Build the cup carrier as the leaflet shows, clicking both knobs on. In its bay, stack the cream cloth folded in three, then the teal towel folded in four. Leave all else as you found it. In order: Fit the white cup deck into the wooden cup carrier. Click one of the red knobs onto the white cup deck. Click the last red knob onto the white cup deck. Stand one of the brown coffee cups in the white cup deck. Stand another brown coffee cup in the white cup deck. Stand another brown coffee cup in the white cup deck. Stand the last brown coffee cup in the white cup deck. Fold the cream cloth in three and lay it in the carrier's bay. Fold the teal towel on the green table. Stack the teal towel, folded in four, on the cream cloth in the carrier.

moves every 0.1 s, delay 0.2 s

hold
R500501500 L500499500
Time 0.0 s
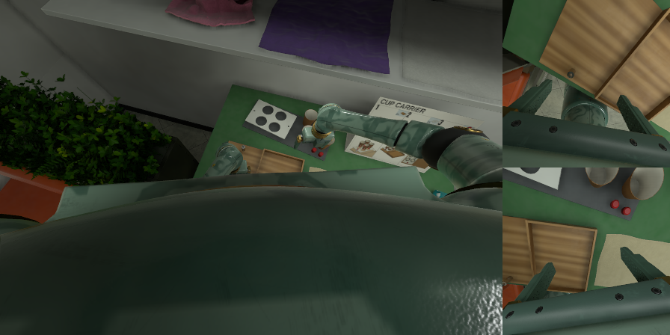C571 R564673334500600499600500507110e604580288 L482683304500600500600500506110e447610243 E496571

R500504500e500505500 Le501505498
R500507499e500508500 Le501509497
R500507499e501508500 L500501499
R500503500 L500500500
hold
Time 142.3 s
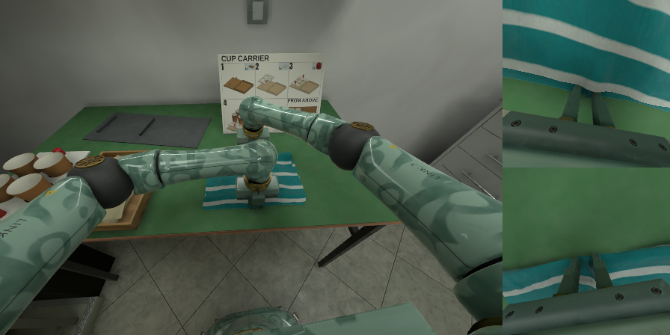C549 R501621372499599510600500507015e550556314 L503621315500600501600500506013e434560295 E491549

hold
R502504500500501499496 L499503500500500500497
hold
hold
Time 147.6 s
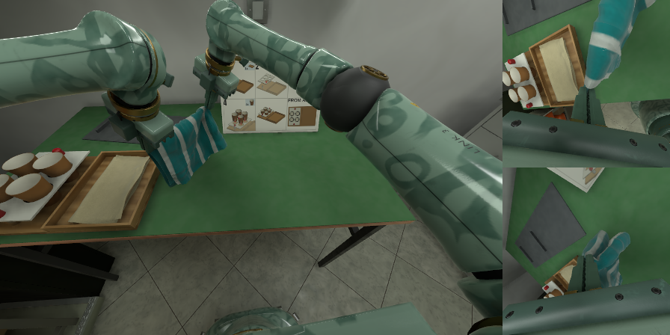C549 R466568374462590521578544456002e538532313 L438568325462590521579543456002e394521280 E491549

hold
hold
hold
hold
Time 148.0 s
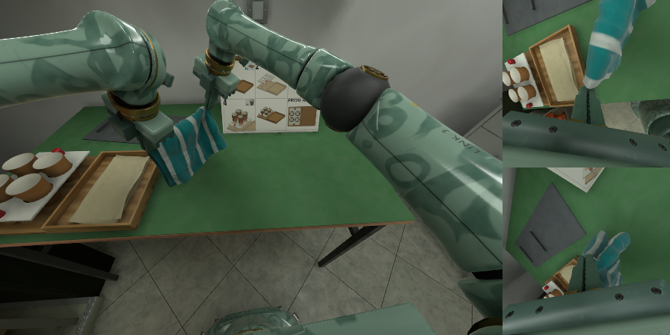C549 R466568374462590521578544456002e538532313 L438568325462590521579543456002e394521280 E491549

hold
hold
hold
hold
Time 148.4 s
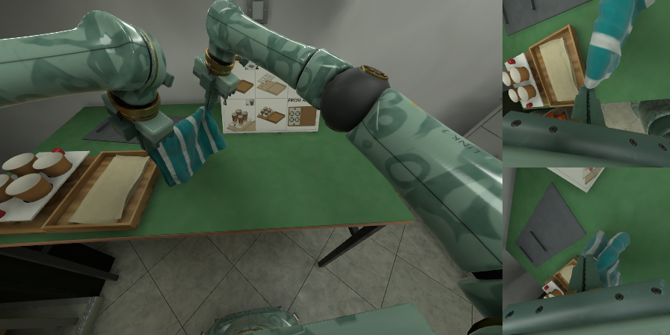C549 R466568374462590521578544456002e538532313 L438568325462590521579543456002e394521280 E491549

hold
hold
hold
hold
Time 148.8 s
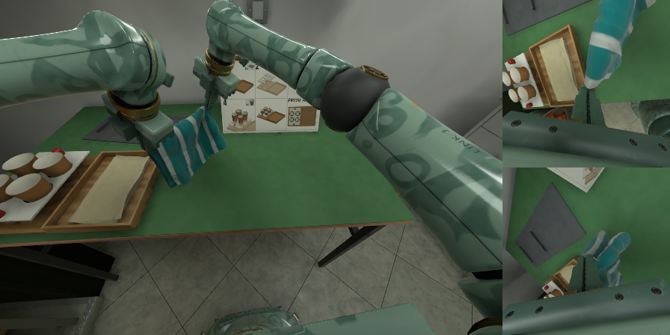C549 R466568374462590521578544456002e538532313 L438568325462590521579543456002e394521280 E491549

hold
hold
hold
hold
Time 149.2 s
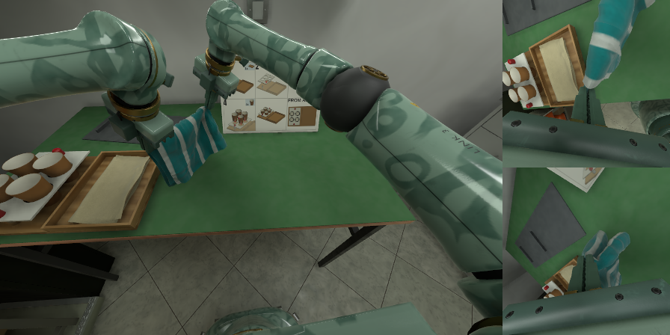C549 R466568374462590521578544456002e538532313 L438568325462590521579543456002e394521280 E491549

B501500503
B504501508
B507501514
B509502519
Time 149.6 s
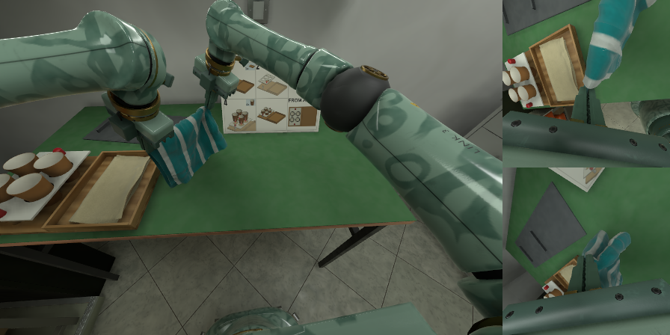C549 R466568374462590521578544456002e538532313 L438568325462590521579543456002e394521281 E491549

L500500500 B511502524
B513503529
B515503533
B517503537
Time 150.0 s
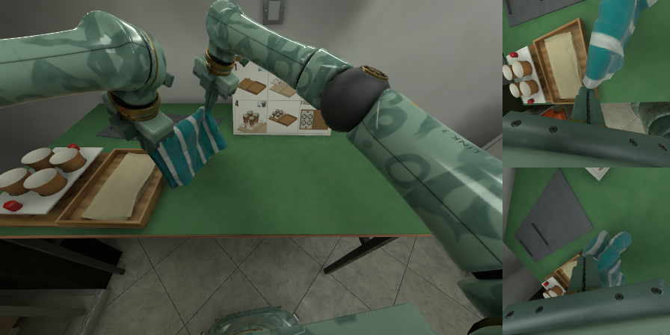C549 R466568374462590521578544456002e539532312 L438568325462590521579543456002e395521281 E491549

B519504540
B520504542
B521505544
B522505546
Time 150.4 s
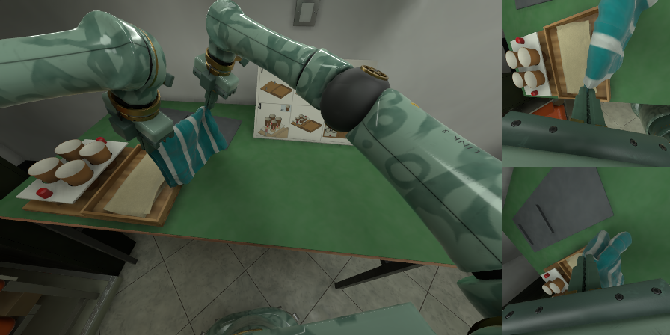C549 R466568374462590521578544455002e540532311 L438568325462590521579543456002e396521281 E491549

B522505547
B522504547
B521504546
B521505545
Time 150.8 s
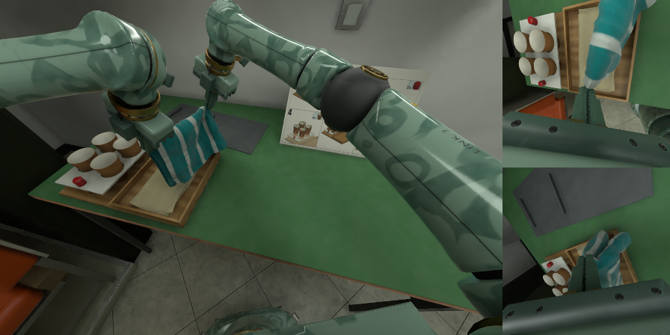C549 R466568374462590521578543455002e540532311 L438568325463590521579543456002e396521281 E491549

B520505543
B519504541
B517503537
B515503533
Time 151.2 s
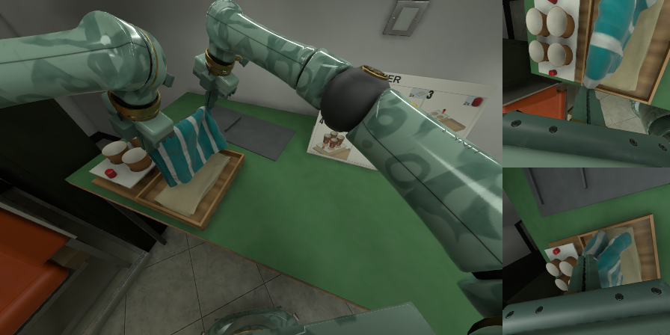C549 R466568374462590521578543455002e540532311 L439568325463590521579543456002e396521281 E491549

B513503529
B512503525
B510502520
B507501514
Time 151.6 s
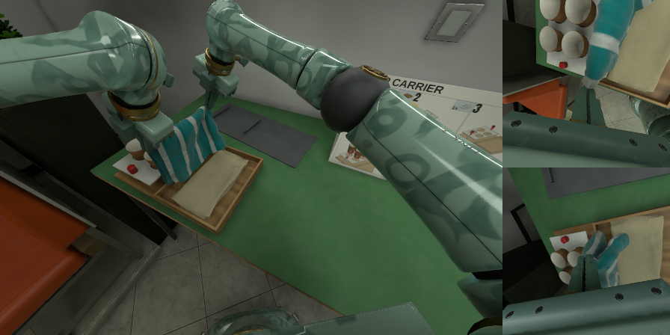C549 R466568374462590521578543455002e539532312 L438568325463590521579543456002e395521281 E491549

B504500508
hold
hold
hold
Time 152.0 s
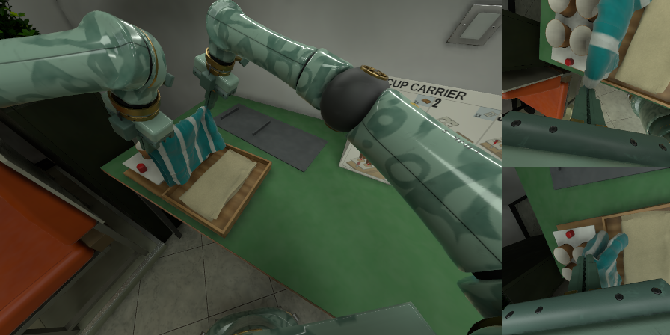C549 R466568374462590521578543455002e538532312 L438568325463590521579543456002e394521280 E491549

hold
hold
hold
hold
